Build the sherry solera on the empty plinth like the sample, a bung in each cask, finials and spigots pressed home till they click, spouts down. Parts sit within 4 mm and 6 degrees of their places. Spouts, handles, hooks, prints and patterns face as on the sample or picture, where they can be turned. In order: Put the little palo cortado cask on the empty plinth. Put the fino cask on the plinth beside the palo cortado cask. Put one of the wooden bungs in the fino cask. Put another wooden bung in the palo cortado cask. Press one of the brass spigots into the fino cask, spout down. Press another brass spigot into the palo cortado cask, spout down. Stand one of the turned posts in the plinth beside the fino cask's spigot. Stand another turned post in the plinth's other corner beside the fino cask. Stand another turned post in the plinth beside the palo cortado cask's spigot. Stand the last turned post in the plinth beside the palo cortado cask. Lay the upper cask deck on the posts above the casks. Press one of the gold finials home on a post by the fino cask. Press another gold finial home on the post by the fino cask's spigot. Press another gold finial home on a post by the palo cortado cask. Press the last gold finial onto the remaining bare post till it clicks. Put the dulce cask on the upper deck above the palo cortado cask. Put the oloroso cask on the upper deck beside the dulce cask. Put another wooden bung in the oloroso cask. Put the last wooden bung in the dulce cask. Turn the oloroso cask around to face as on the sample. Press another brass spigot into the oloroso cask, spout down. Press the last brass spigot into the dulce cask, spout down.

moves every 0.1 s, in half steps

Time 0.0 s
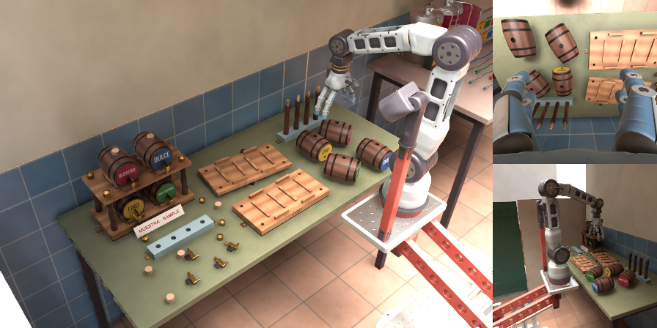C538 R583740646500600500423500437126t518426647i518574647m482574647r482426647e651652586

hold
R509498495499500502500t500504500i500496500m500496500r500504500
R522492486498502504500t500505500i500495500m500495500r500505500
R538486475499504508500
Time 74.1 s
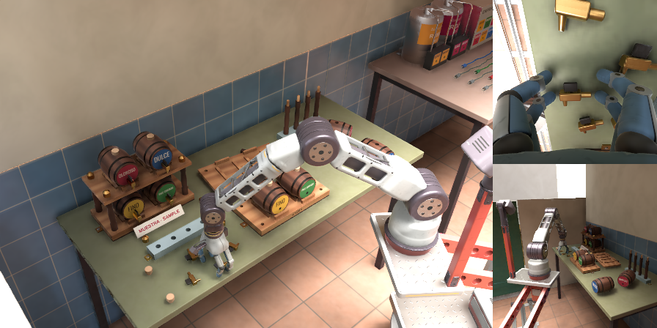C538 R478820530501600501433500574064t518460647i518540646m482540646r482460646e551700538

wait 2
Rt500502500i500498500m500498500r500502500
Rt500505500i500495500m500495500r500505500
Rt500509500i500491500m500491500r500509500
Rt500505500i500495500m500495500r500505500
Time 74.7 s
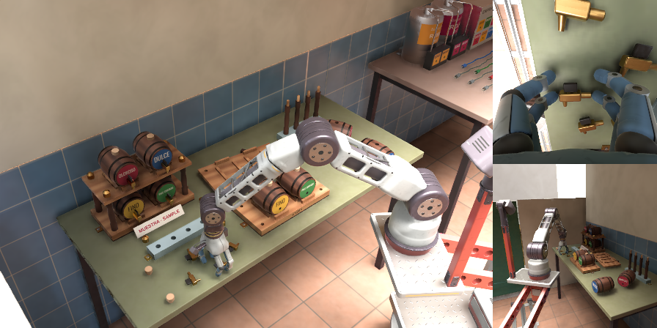C538 R478820530501600501433500574052t518466647i518534646m482534646r482466646e551700538

Rt500505500i500495500m500495500r500505500
Rt500504500i500495500m500500501r500505500
Rt500501500i500498500m500498500r500502500
Rt500504499i500494499m500492499r500507499
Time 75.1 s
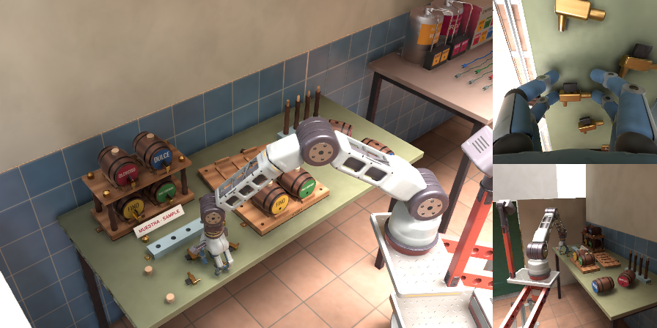C538 R478820530501600501433500574045t518470647i518531647m482533647r482467647e551700538

Rt500507498i500489497m500486497r500513497
Rt500510497i500485496m500482496r500517496
Ri500489497
Rt500495502i500507503m500497500r500504501
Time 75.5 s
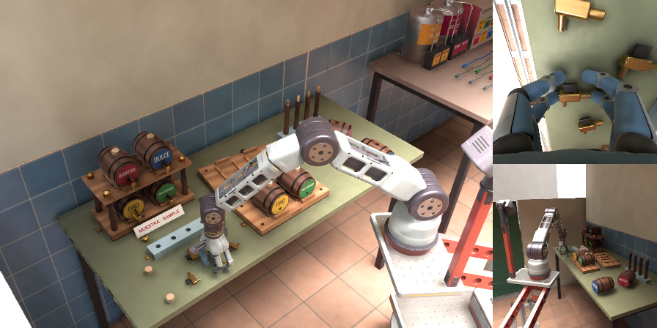C538 R478820530501600501433500574022t518479644i518517643m482531646r482468646e551700538

Rm500496500r500505501
Ri500510503
Rm500494500r500506500
Rm500493499r500507499
R498496505497500503500m500492499
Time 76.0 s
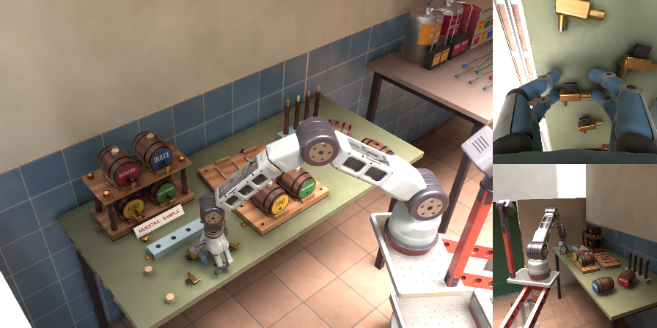C538 R478820530501600501433500574040t518472647i518528647m482533647r482468647e551700538

R496484514493500506500m500491499r500508499
R491470524487498509500
R489464534481496513500m500490498r500509498
R484462545475494517500m500490498r500510498
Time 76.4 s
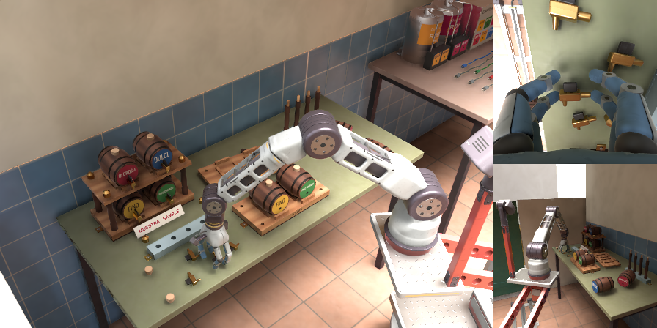C538 R476815534495600492431502573041t518472647i518528647m482532648r482468647e554696543

R484464550470492522500m500489498r500511498
R483464552469492525500m500489497
R483470552469494525500m500488497r500512497
R483474552469494525500
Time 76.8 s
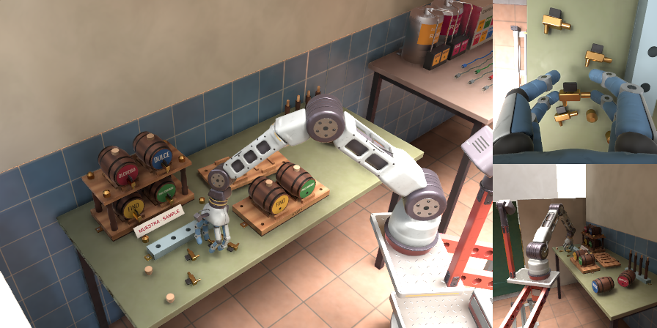C538 R473808544480594471428506569041t518472647i518528647m482532647r482468647e558691555

R484478550468494527500m500487497r500513497
R484480550468494527500r500514497
R482484549470494528500m500486497
R481490551470492528500r500515497
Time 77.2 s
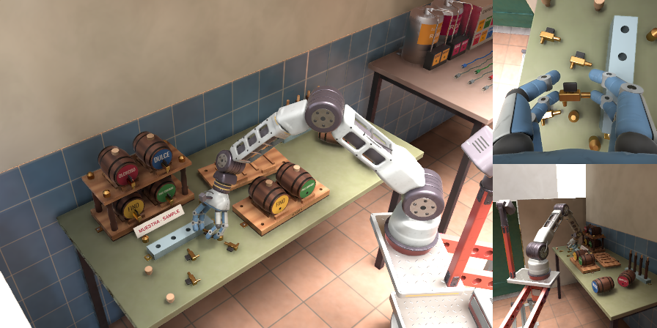C538 R469804553465580451424506564041t518472647i518528647m482532647r482468647e559692567

R483492552469494530500m500485496r500515496
R480494554469494530500r500516496
R480496554469496530500m500484496
R479502556472496529500r500517496
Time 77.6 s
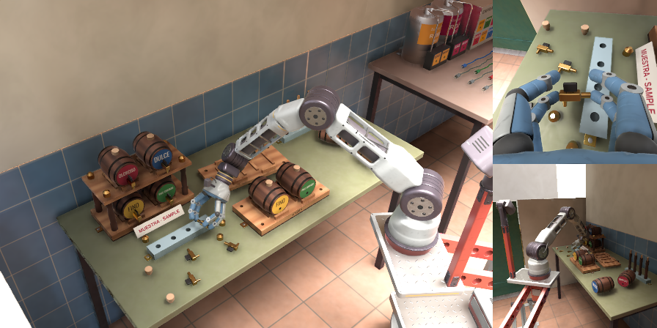C538 R464802563453560435420504560041t518472647i518528647m482532647r482468647e557699580

R481504555473496525500m500483496
R481506551477496522500m500482496r500518496
R483508547480498520500r500518495
R486512535487498514500m500481495r500519495
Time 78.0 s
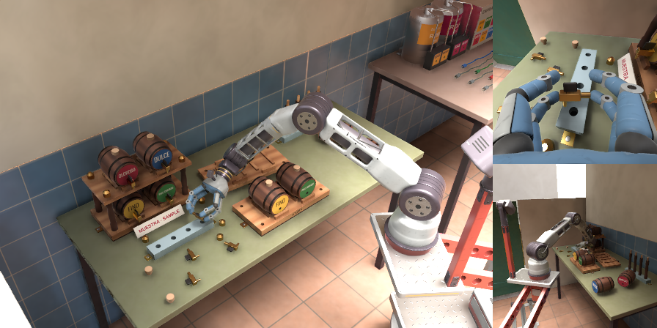C538 R460802573447540425419500558041t518472647i518528647m482532647r482468647e554712591

R492516523492500507500
R496516509496500505500m500480495r500520495
hold
Rm500479495
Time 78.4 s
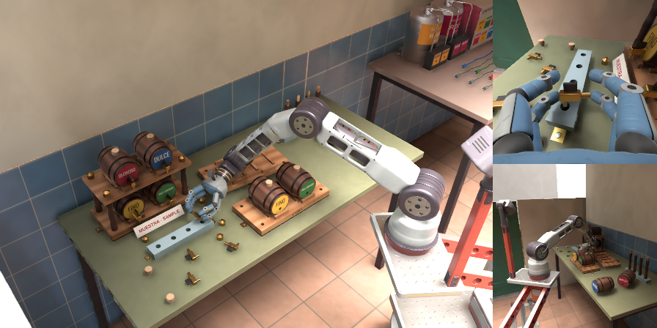C538 R459805576446535424418499558041t518472647i518528647m482532647r482469647e553717594

Rr500521494
Rm500478494
Rr500522494
R502502501497500501500m500477494
R504506502495500502500r500523494
R503510503495500502500m500476494
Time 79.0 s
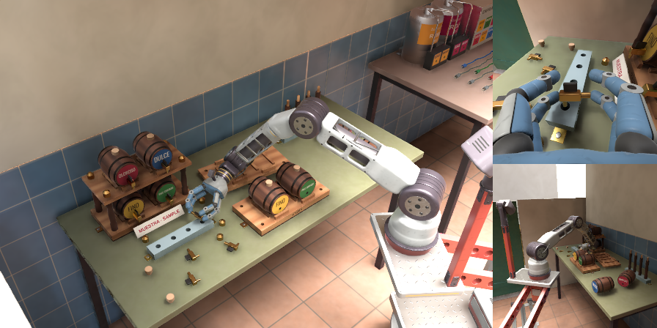C538 R460805577445533423418499558041t518472647i518528647m482532647r482469647e552718594

R502512501m500476493r500524493
R500512500
R500514500m500475493
R500512500r500525493
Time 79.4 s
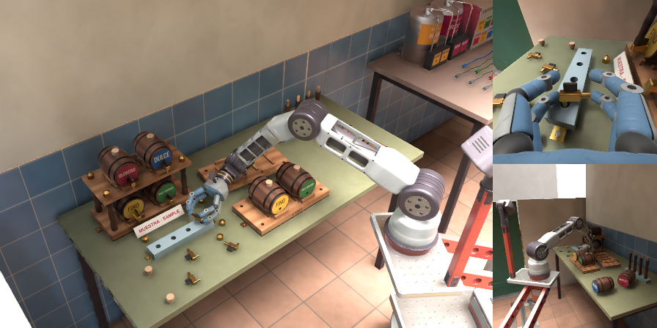C538 R460808577445532423418500558041t518472647i518528647m482531647r482469647e552720595

R500510500m500474493
hold
R500504500m500473492r500526492
Rr500527492
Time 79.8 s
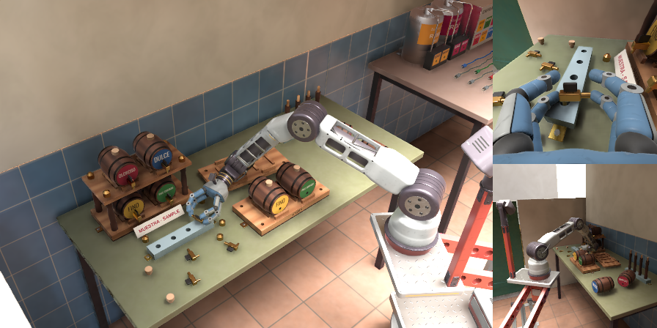C538 R460809577445532423418500558041t518472647i518528647m482531647r482469647e551721595

hold
Rm500472492
Rr500528492
Rm500472491r500528491
Rt500496500i500504500m500475492r500525492
Rt500492500i500508500m500479493r500521493
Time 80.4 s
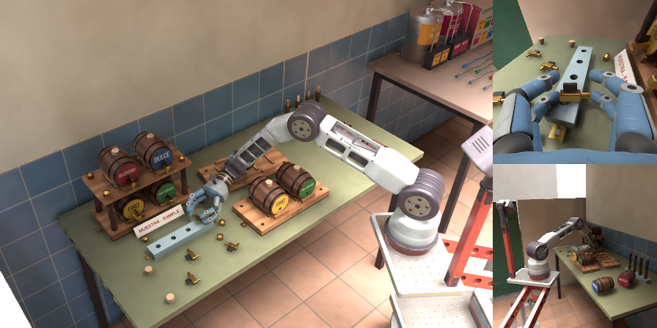C538 R460809577445532423418500558042t518471647i518529647m482531647r482469647e551721595

Rt500490500i500510500m500483495r500517495
Rt500489500i500511500m500488496r500512496
Rt500492500i500509500m500491497r500509497
Rm500493498r500507498
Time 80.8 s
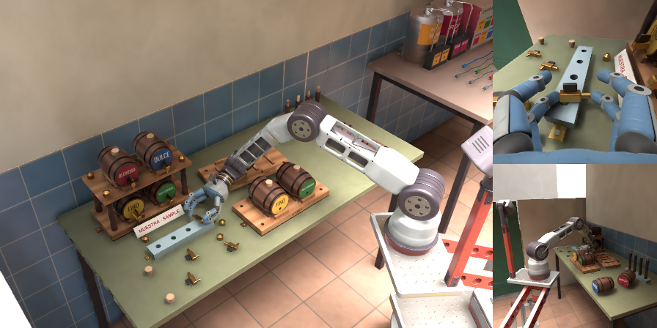C538 R460809577445532423418500558067t518458647i518541647m482532646r482468646e551721595

Rm500495499r500505499
Rm500497499r500503499
Rm500499499r500500499
Rm500501500r500499500
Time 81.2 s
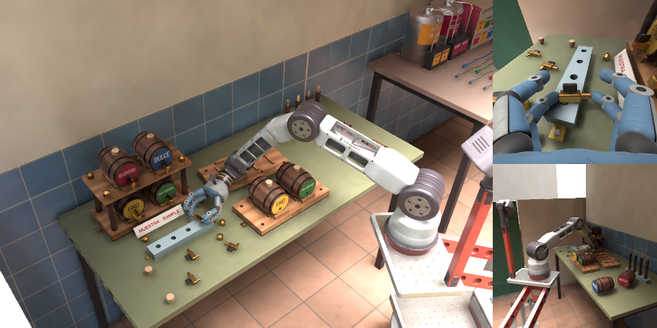C538 R460809577445532423418500558071t518457647i518544647m482533645r482467645e551721595

Rm500503500r500497500
Rm500505501r500495501
Rm500508501r500493501
Rm500508501r500493501
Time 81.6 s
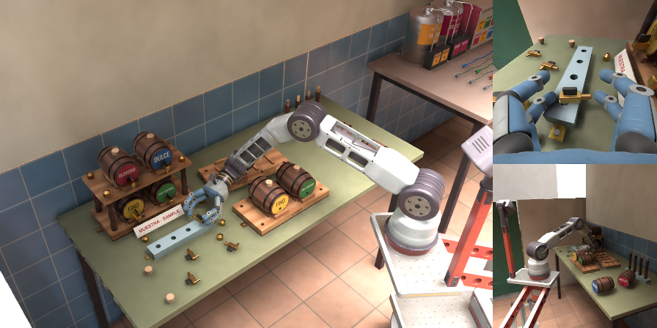C538 R460809577445532423418500558071t518457647i518544647m482539646r482461646e551721595

Rr500494501
Rm500503500
Rr500498500
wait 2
R500480500t500504500i500497500m500496500r500503500
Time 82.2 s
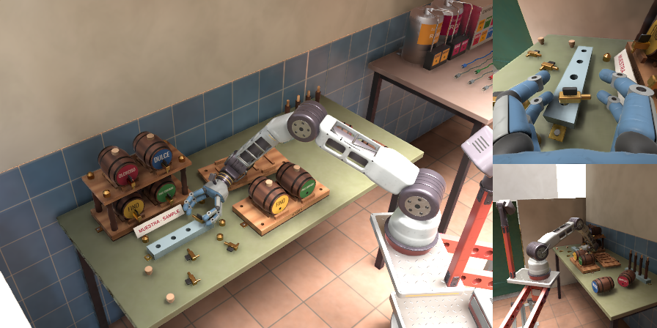C538 R460809577445532423418500558071t518457647i518543647m482543647r482456647e551721595

R500462500500498500500t500507500i500493500m500493500r500507500
R498452495508496501500t500510500i500490500m500490500r500510500
R496460489516494503500t500510500i500489500m500489500r500511500
R494460484525492507500t500511500i500488500m500488500r500511500
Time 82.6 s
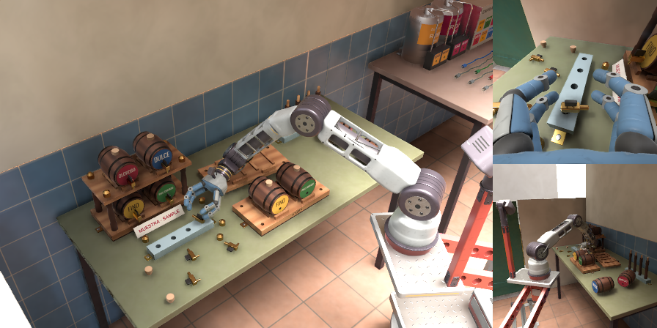C538 R459801575447537424417494555049t518468647i518533647m482532647r482467647e553715593

R493462481532490508500t500511500i500488500m500488500r500512500
R492460479535488509500t500505500i500494500m500495500r500506500
R494462480536486508500t500505500i500495500m500495500r500506500
R493464481536484508500t500503499i500496499m500496499r500504499
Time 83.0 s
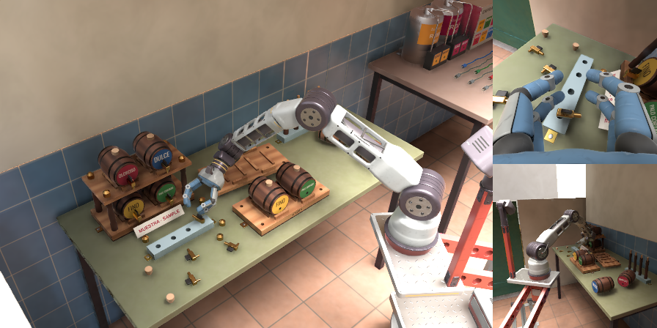C538 R458794572451551430413477544031t518477647i518524647m482523647r482476647e556704586

R493466481536482508500t500507498i500490497m500490497r500510497
R493468481536482508500t500501500i500498500m500499500r500502500
R495468482535480505500t500499501i500501501r500499501
R495468482535480505500
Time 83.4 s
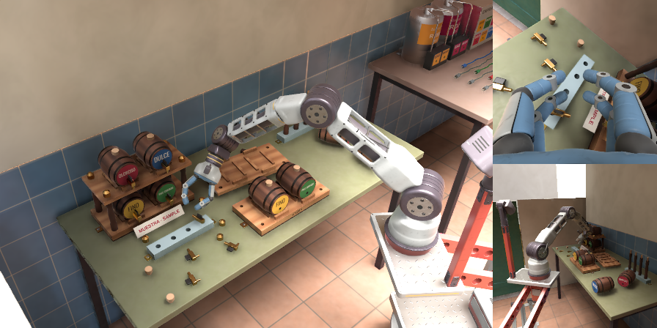C538 R457788568457566438410464525025t518479647i518520646m482521646r482479646e558697580

R495470482533478504500
R497470483533478504500
R499472484534476502500
R502482486532476501500
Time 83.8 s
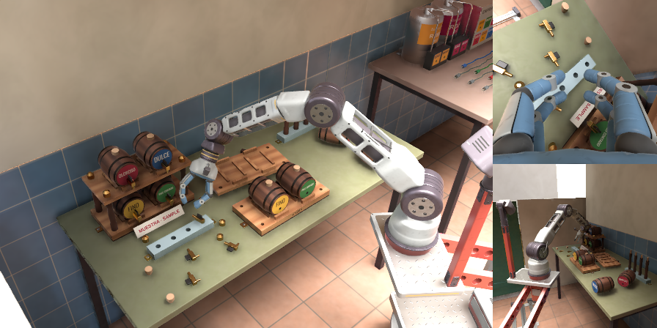C538 R457782565464578449409459501026t518479647i518521647m482521646r482479647e560692574

R507494490532474501500
R510508498531474499500
R510518502531474499500
R509526509529472498500
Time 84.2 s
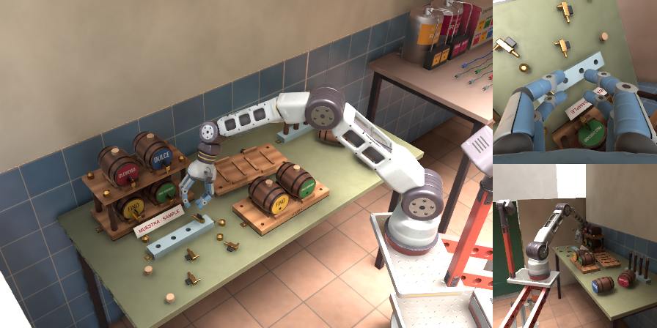C538 R459785566472588461411461476026t518479647i518521647m482521646r482479647e560691569

R511528509528472497500
R508528510528472495500
R508528510528470495500
R508528510527470493500
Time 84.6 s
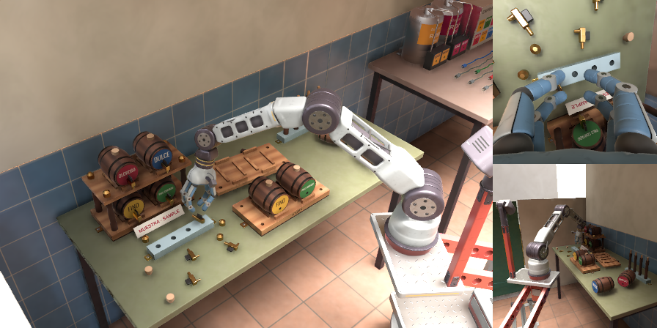C538 R461790568482595474418471451026t518479647i518521647m482521646r482479647e557693567

R508530510526470492500
R508532512526470492500
R509532513524470491500
R508532510522470490500
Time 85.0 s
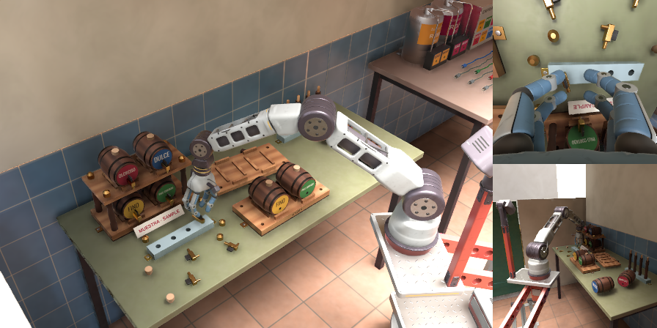C538 R463797571492599488429485431026t518479647i518521647m482521646r482479647e554697564

R508532512520474489500
R508530512518478490500
R508526510514482493500
R506518507510486493500
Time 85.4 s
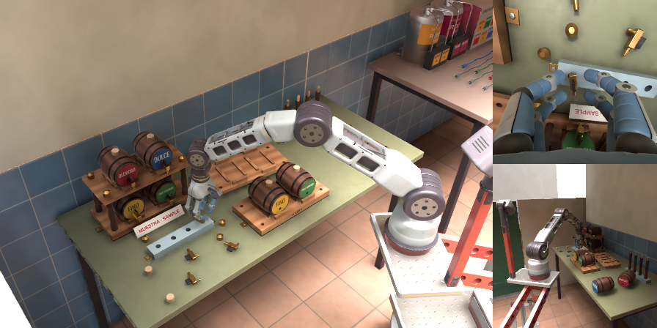C538 R465802574499600498440498420026t518479647i518521647m482521646r482479647e551701562

R504514506507490494500
R503510503503494497500
hold
R500500500
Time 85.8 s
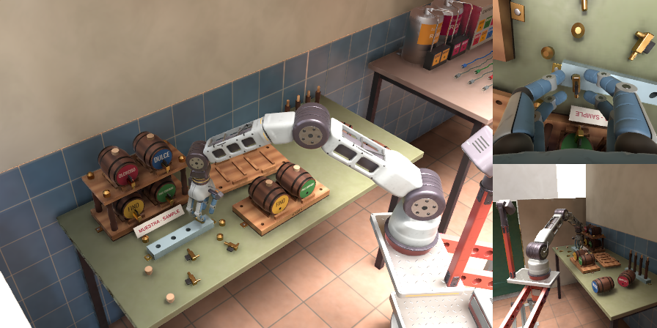C538 R465804574501600500443500418026t518479647i518521647m482521646r482479647e550703562

hold
hold
R500508500
R499518497
R499528497
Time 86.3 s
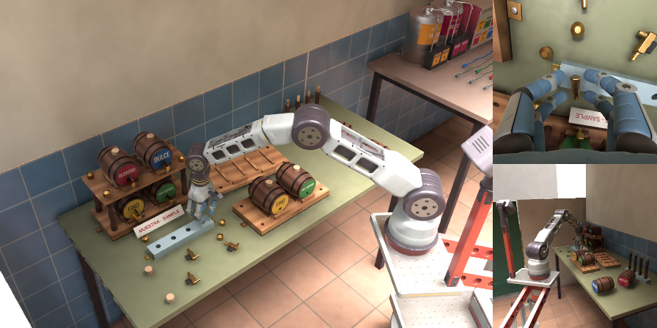C538 R465806574501600500443500418026t518479647i518521647m482521646r482479647e549704562

R501530498
R500530500
R500526500
R500518500
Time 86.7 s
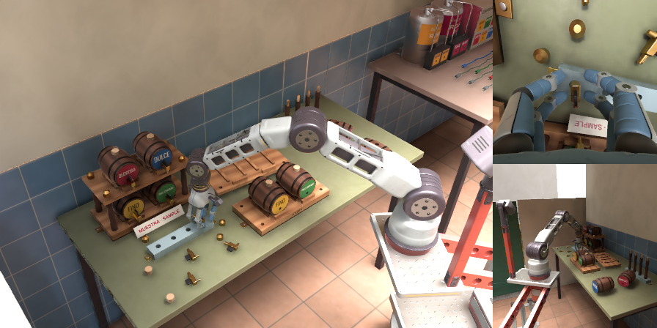C538 R465812574501600500443500418026t518479647i518521647m482521646r482479647e548706562

R500508500
hold
hold
R500500500
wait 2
Rt500504500i500496500m500497500r500504500
Rt500505500i500495500m500496500r500505500
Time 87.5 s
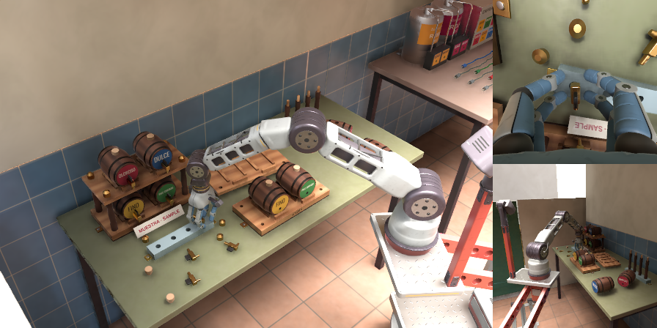C538 R465812574501600500443500418025t518480647i518521647m482521646r482479647e548707562

Rt500506500i500495500m500496500r500505500
Rt500505500i500495500m500496500r500505500
Rt500505500i500495500m500496500r500505500
Rt500505500i500495500m500496500r500505500
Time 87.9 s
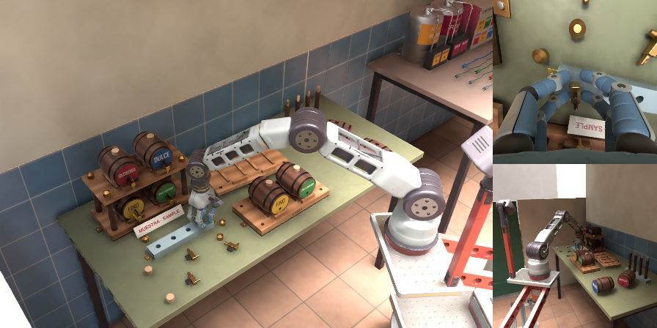C538 R465812574501600500443500418011t518487647i518514647m482516646r482485647e548707562

Rt500505500i500494500m500495500r500503500
Rt500505500i500494500m500501500r500500499
Rt500505500i500494500m500501500r500500499
Rt500501499i500498499m500497499r500503499
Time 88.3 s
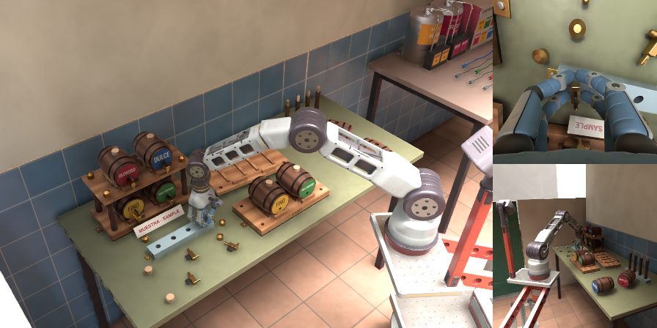C538 R465812574501600500443500418000t518493647i518508647m482516647r482485647e548707562

Rt500506496i500490494m500486495r500514495
Rt500516491i500477486m500473487r500527487
Rt500518490i500474484m500470484r500530484
Rt500511495i500484492m500480491r500520491
Rt500502498i500495497m500490496r500510496
R500498500t500499500i500500499m500495499r500505499
R500490500i500500499m500494498r500506498
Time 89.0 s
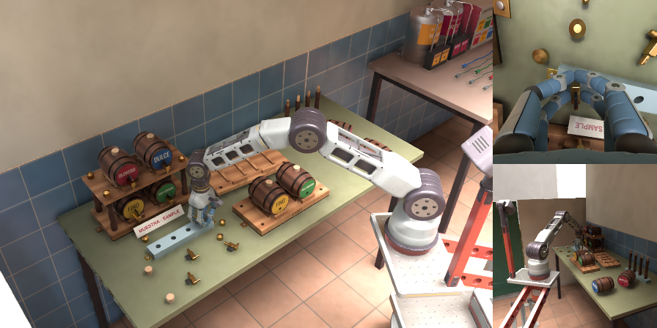C538 R465812574501600500443500418000t518493645i518506645m482515647r482487647e547707562

R500480500i500499500r500506498
R500474500
R503476497t500510495i500484493m500479491r500521491
R518482490t500520488i500471482m500466481r500534480
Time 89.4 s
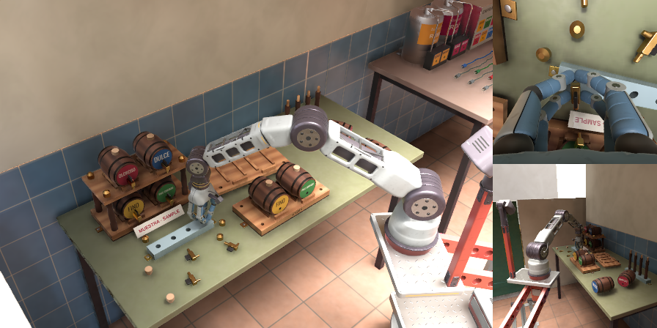C538 R465808574501600500443500418000t518494645i518506645m482514647r482487647e549705562

R532488482500502500500t500522486i500469478m500463477r500537476
R552488473500504500500t500515491i500479486m500471485r500529484
R570488468500506500500t500508495i500488493m500480491r500519491
R589484464500508500500t500500499i500498499m500490496r500510496
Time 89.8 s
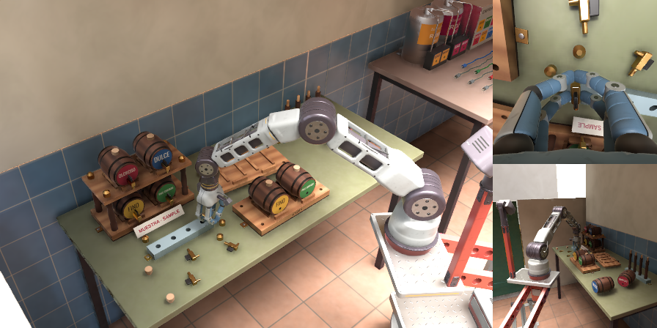C538 R475806569500600500441500420000t518494644i518505644m482514646r482488647e555695559

R600486464500508500500t500497500i500503501m500495498r500505498
R607488467501510498500
R610490475499512497500m500494498
R614494481499512497500t500510496i500486493m500479491r500520491
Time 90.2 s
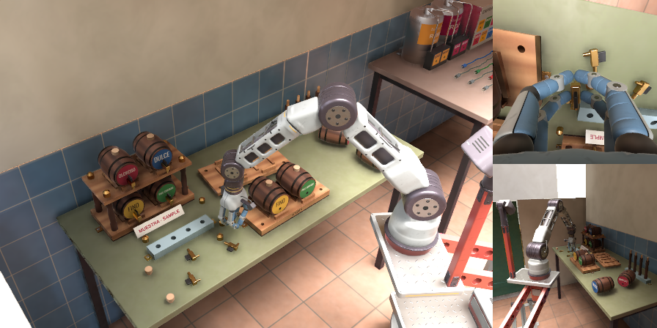C538 R496804562500600500435501424000t518491645i518507645m482515647r482487647e567681555

R615496489498512499500t500521489i500472482m500466481r500534480
R614498495500512500500t500524485i500468476m500460474r500540473
R614498501501512498500t500517490i500476484m500467481r500533481
R614500506499512497500t500509494i500485491m500476488r500524488
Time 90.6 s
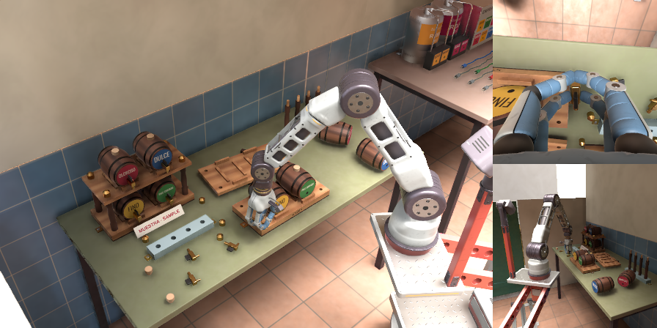C538 R519803561500600500429500430000t518495643i518505643m482514646r482488646e581670555

R611502513499510497500t500502498i500495497m500485494r500515494
R596506526499508497500t500496501i500504501m500495498r500505498
R578510536501508498500t500496501i500504502
R554514546m500494498
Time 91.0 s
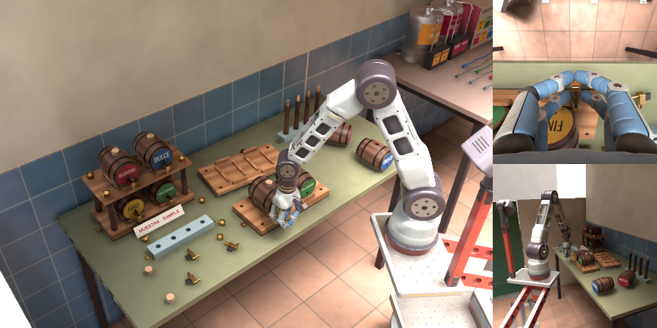C538 R539804565501600499425501434000t518491644i518507644m482515647r482487647e590664557

R533514548500504500500t500509496i500487494m500479491r500520491
R511512543t500521489i500472482m500466481r500534480
R499506530t500524485i500468476m500460474r500540473
R494504517t500516491i500477485m500467482r500533481
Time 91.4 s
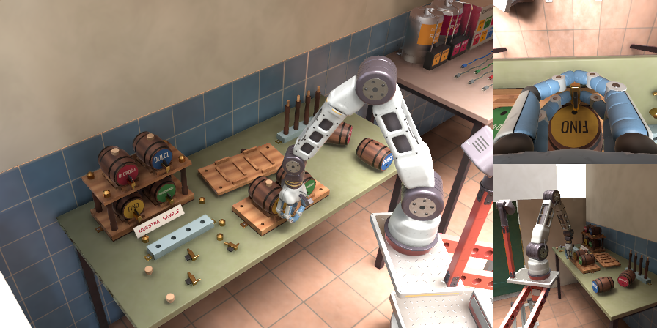C538 R543807573501600499423500436000t518495643i518504643m482513646r482488646e591664561

Rt500509495i500486492m500476488r500524488
Rt500502499i500495498m500486494r500515494
Rt500495501i500505502m500495498r500505498
hold
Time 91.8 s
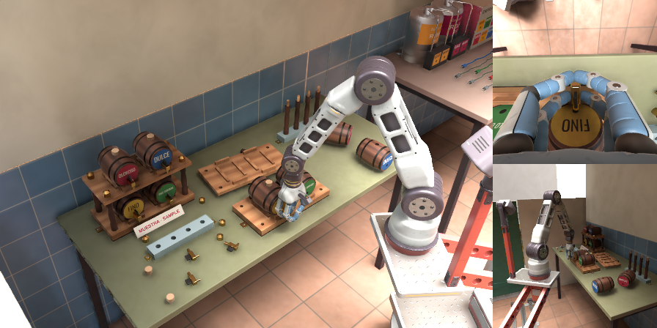C538 R543807574501600499423500436000t518492643i518506644m482515647r482487647e590665562

Rt500497501m500494498r500506498
Rt500511496i500486493m500478491r500522490
R500498500500502500500t500522489i500471482m500465480r500535479
Rt500523486i500468477m500460474r500540473
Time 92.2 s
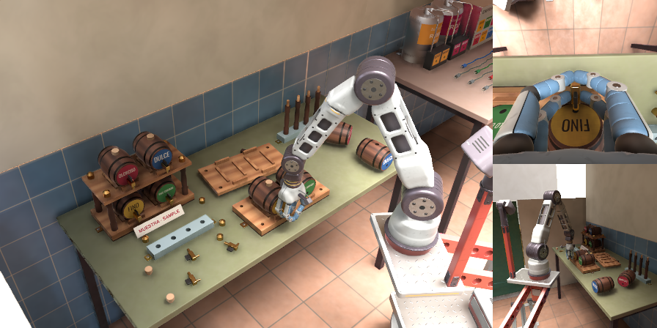C538 R543807574501600499423501436000t518494643i518505643m482514646r482488647e590665562

Rt500517490i500476484m500466480r500534479
Rt500510494i500484491m500474487r500526487
Rt500503498i500494497m500484493r500517493
Rt500496501i500504502m500494498r500507498
Rt500495501i500505502m500495498r500506498
